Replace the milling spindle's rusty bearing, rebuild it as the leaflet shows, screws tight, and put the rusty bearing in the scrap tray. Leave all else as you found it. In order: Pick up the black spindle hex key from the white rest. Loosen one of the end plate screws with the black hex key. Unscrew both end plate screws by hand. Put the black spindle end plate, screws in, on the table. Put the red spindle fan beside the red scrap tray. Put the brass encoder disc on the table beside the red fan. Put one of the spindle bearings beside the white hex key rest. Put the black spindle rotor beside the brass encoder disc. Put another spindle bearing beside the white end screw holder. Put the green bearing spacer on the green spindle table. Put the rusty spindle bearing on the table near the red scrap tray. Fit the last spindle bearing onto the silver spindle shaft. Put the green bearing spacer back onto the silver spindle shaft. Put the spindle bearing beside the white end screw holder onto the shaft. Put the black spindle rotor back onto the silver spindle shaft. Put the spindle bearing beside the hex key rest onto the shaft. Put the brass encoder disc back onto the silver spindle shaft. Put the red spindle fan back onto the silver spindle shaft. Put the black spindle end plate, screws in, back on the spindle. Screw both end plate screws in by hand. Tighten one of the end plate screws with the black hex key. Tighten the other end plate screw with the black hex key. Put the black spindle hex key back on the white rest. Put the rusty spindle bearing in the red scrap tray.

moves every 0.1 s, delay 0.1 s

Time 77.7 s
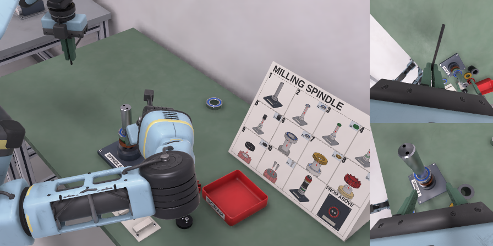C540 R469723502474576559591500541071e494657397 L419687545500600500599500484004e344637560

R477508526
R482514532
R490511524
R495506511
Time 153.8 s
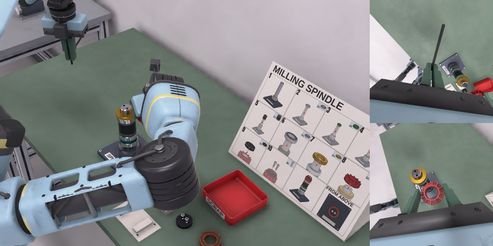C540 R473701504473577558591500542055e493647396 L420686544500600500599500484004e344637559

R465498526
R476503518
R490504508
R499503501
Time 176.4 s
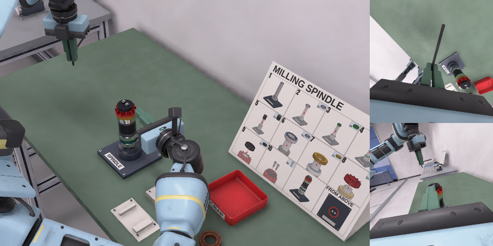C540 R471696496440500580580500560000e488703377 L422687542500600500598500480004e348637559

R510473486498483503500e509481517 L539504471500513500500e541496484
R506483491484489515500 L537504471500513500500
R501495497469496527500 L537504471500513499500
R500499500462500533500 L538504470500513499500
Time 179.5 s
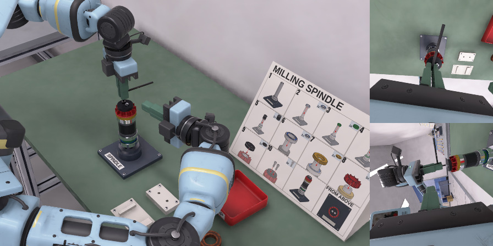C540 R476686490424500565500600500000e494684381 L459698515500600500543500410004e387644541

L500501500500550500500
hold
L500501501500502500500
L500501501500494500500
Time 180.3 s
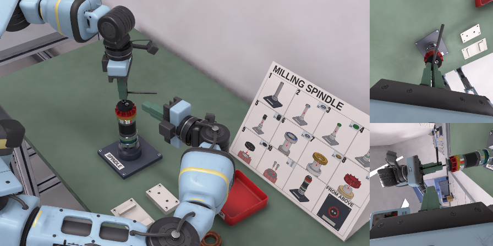C540 R476685490424500565500600500000e494684381 L459698515500600499492499400004e387646542

L500501501501553500500
L500501501501554500500e500504501
L500501501501554500500
L500501501501554500500e500505501
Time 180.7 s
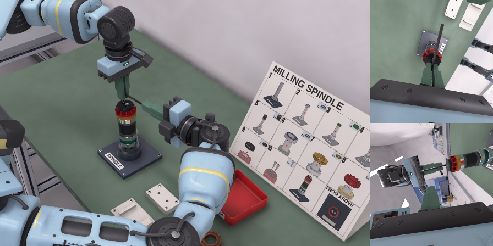C540 R476685490424500565500600500000e494684381 L459698514500600500423500436004e387648542

L500501501501554499500
L500501502501551499500e499503502
L500501502500532500500
L500501502500512500500
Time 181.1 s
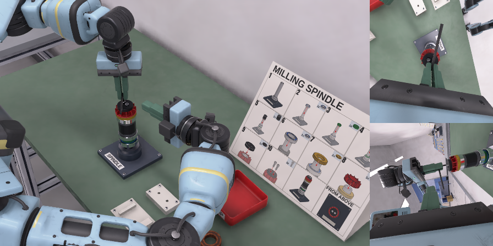C540 R476685490424500565500600500000e494684381 L459698514500600500400500505004e387650542

hold
hold
L501501502501519499500
L500501502501535499500
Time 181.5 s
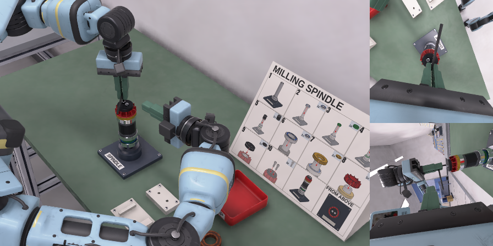C540 R476686490424500565500600500000e494684381 L458698514500600499401500512004e387650542

L501501502501526499500
hold
hold
hold
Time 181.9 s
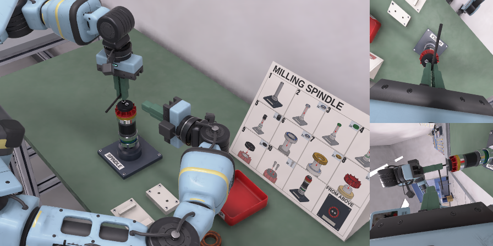C540 R476685490424500565500600500000e494684381 L458698514499600499409500541004e388652543

L501501502501519499500e499498501
L501501502501535499500
L501501502501526499500
L501501502500510499500
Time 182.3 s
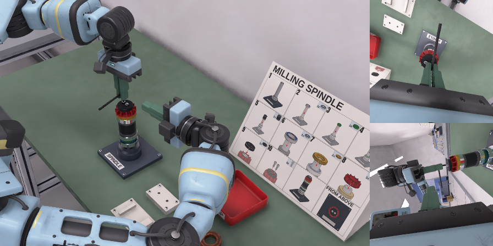C540 R476685490424500565500600500000e494684381 L458698514499600500425500566005e388651543

hold
hold
L501501502501514499500
L501501502501524499500
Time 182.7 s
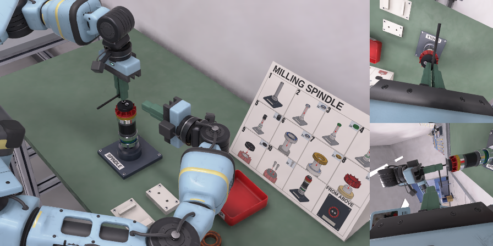C540 R476685490424500565500600500000e494684381 L458698514499600500429500570005e388652543

L501501502500518499500
L501501502500508499500
hold
hold
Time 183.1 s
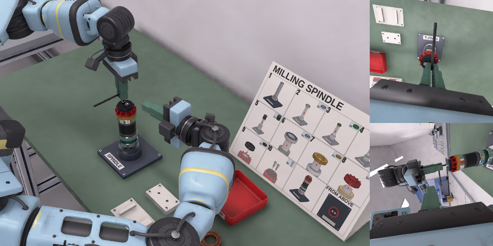C540 R476685490424500565500600500000e494684381 L458698515499600500445500584006e388653543

L501500501500485499500e500497500
L501499501500471499500
L501493501500478499500
L500487501500488500500
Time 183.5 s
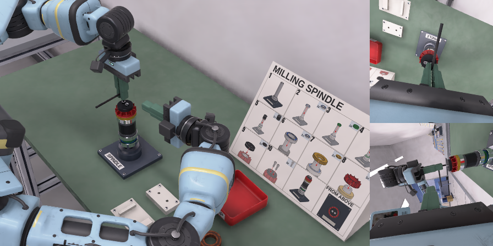C540 R476685490424500565500600500000e494684381 L458698515500600500426500568005e388652543

L500489500500478500500e501490497
L500496499500461500500e499490498
L500499500500453500500
L500500500499452500500
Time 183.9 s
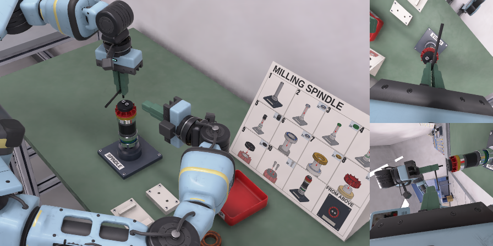C540 R476685490424500565500600500000e494684381 L458694515500600500405500531004e387648542

L500500500499451500500e498496500
L500500500499451500500
L500500500500452500500
L500500500500452501500e500495498
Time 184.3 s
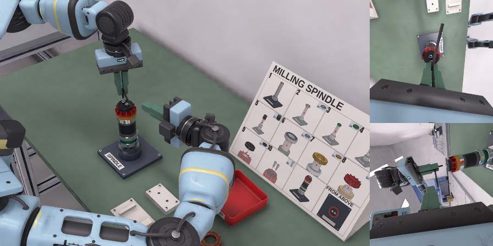C540 R476686490424500565500600500000e494684381 L458694515500600500408500460004e387647542

L500500500499451501500
L500499500499451500500e499494499
L500500500500452500500
L500500500500452500500e499492498
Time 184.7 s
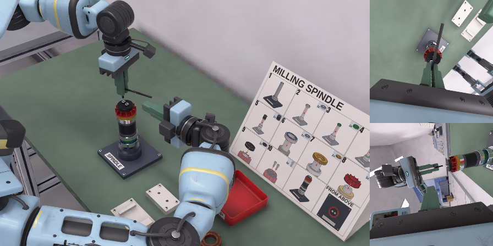C540 R476686490424500565500600500000e494684381 L459694515500600500459500409004e387645541

L500500500500451500500
L500499500499451500500
L500501500499452500500e498494499
L501500500500454500500
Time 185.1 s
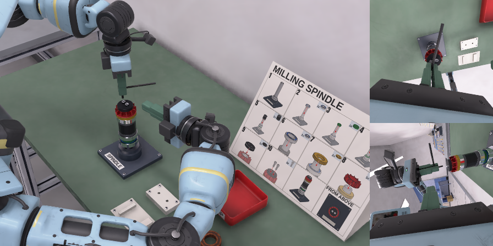C540 R476686490424500565500600500000e494684381 L458694515500600499530500405004e386642541

L506499494500466500500
L510500490500480500500
L508501493500491500500
hold
